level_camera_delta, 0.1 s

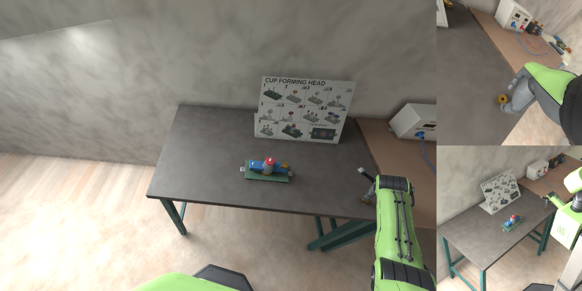R 599 704 305, 0 100 0, 92 0 40, 23, tips 15 20 124, 15 73 126, 6 43 74, -10 40 66. Base. Camera 752, 0 78 62, 100 0 0

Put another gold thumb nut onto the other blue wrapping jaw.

R500508500500499500501t500499500i500501500m500500500r500500500 B500500500
